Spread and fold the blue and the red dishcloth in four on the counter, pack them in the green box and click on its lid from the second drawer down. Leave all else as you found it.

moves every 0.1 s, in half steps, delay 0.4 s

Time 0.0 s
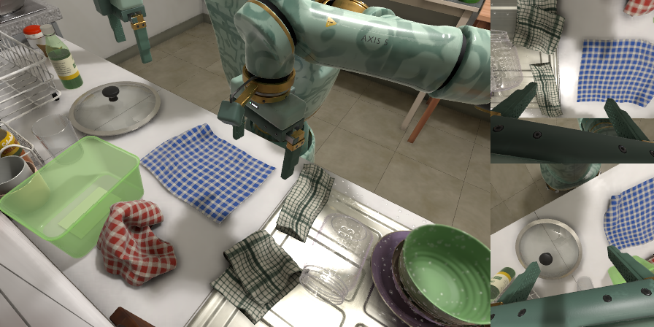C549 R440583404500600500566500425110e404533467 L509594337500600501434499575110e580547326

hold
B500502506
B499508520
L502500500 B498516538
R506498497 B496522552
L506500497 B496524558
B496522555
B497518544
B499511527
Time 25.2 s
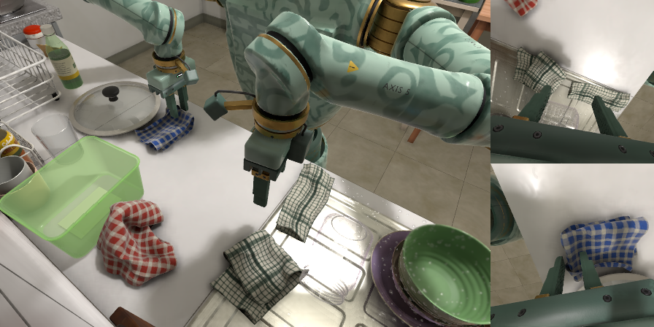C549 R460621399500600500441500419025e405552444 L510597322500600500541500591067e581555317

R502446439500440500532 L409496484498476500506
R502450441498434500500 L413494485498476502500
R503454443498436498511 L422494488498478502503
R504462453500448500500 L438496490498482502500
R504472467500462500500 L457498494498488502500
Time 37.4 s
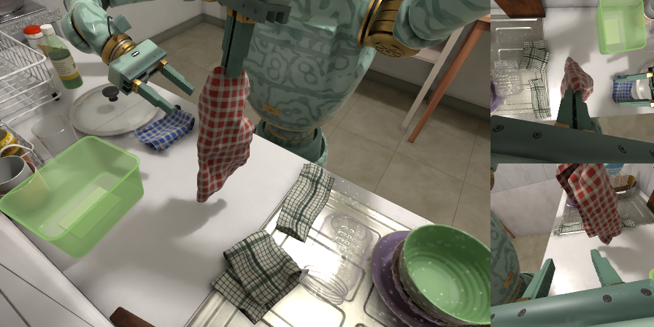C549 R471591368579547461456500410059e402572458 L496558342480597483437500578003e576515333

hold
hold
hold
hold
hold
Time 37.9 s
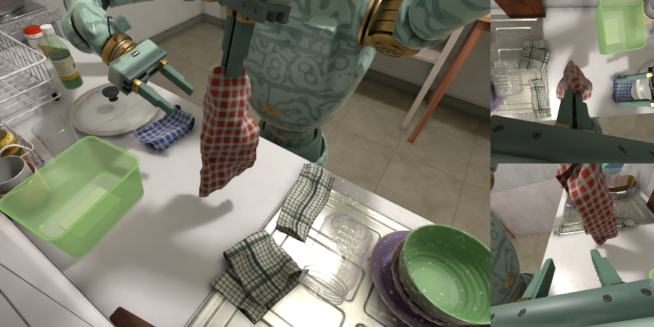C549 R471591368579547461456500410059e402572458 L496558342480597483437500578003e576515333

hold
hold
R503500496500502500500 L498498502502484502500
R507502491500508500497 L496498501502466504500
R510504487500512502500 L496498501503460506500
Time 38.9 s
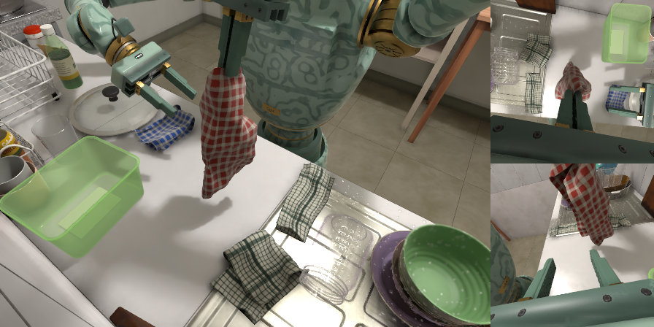C549 R472591366576548456450500413053e402572457 L495558342481596481421497561003e575512335

R514502482500518502500 L496498502503460506500e489494506
R514504482500516500496 L496498502505460505500
R512504482500514500500 L496500499505460505500e487494508
R510504487500514502500 L496500499503462506500
R509502489500510502500e500484488 L498498500502462504500
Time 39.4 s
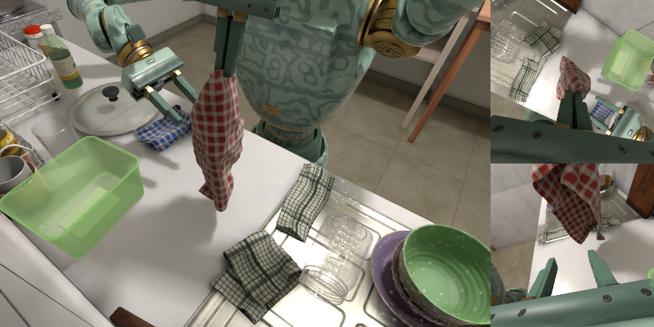C549 R476593360567549445436500423050e403569453 L494558342485596477403490524003e572509338

R509498493500508500500 L498498502502466504500
L498498502502478504500
R502500500
hold
R500500500
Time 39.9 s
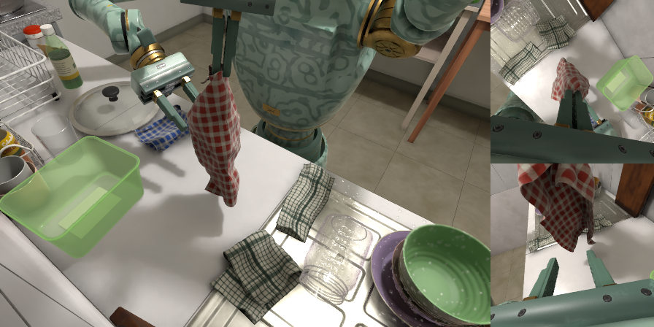C549 R479594356561550439429500429046e403567450 L493558342489596476401487492003e570507341

hold
hold
hold
hold
hold
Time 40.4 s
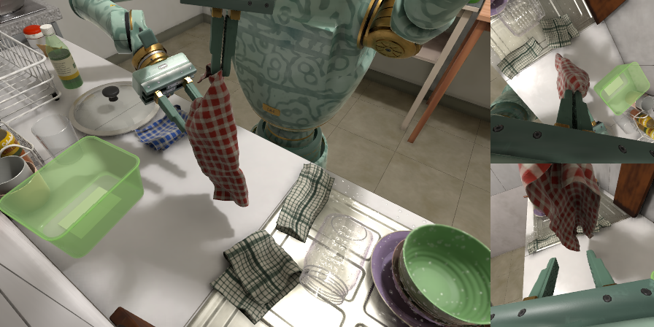C549 R479594356560550438428500430046e403566449 L493558342489597476402485486003e570506342

hold
hold
hold
hold
hold
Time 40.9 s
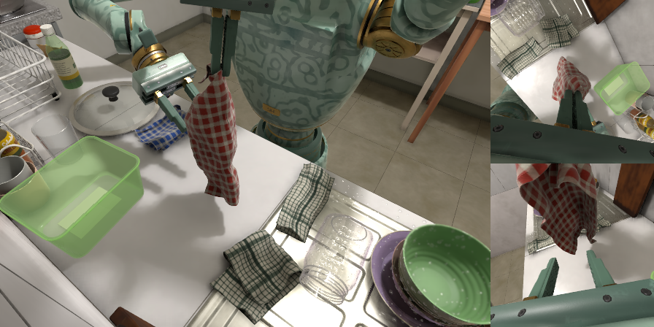C549 R479594356560550438428500430046e403566449 L493558342489597476402485486003e570506342

hold
hold
hold
hold
hold
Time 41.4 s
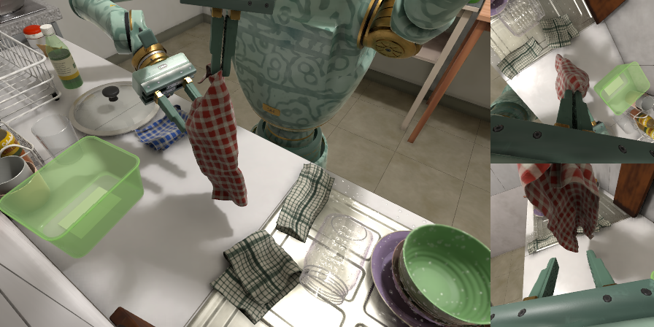C549 R479594356560550438428500430046e403566449 L493558342489597476402485486003e570506342

hold
hold
hold
hold
hold
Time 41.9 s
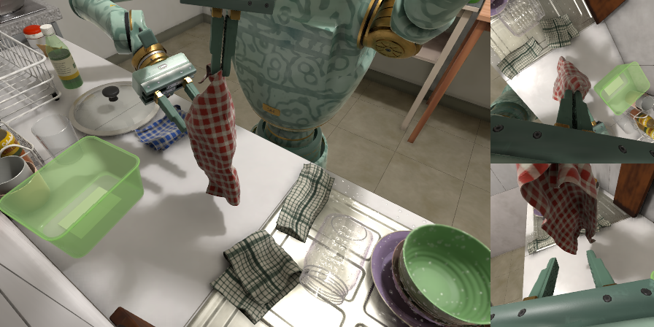C549 R479594356560550438428500430046e403566449 L493558342489597476402485486003e570506342

hold
hold
hold
hold
hold
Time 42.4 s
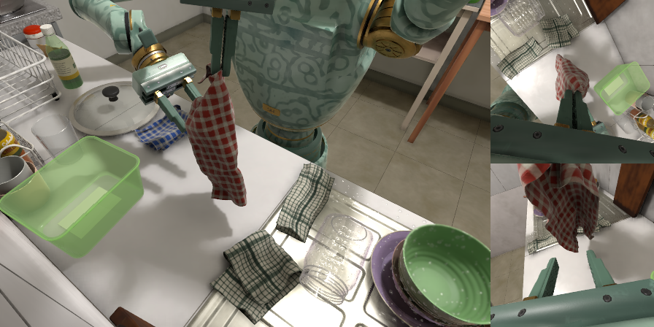C549 R479594356560550438428500430046e403566449 L493558342489597476402485486003e570506342

hold
hold
hold
hold
hold
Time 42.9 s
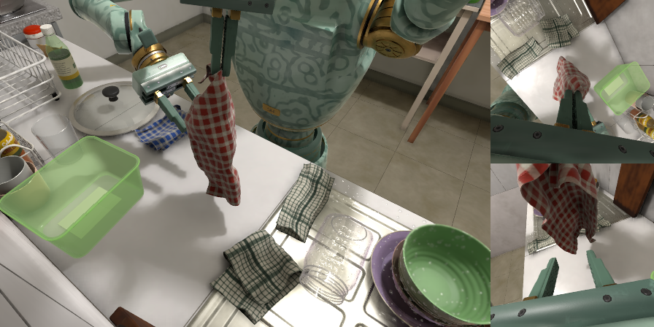C549 R479594356560550438428500430046e403566449 L493558342489597476402485486003e570506342

hold
hold
R510510499491492507500
R518522496482482514500
R521530493478478517500
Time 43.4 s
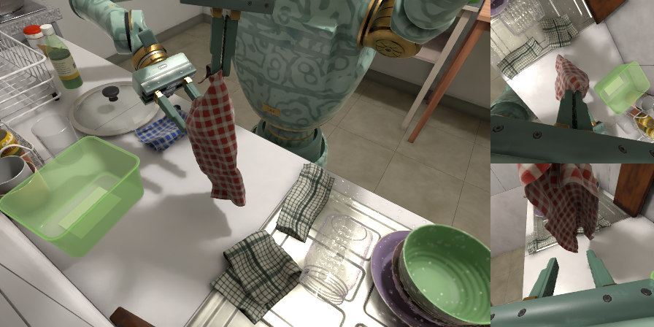C549 R479594356560550438428500430046e403566449 L493558342489597476402485486003e570506342

R523528493478478517500
R524528495478478517500
R523528493476478517500
R523528491480482517500
R523524487485486512500
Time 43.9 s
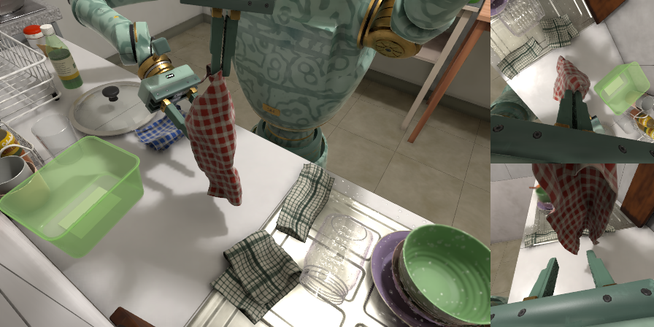C549 R482599355563548439438484423046e404569447 L493558342489597476402485486003e570506342

R524522485493492507500
R528520482
R527518478
R525516479
R524516481
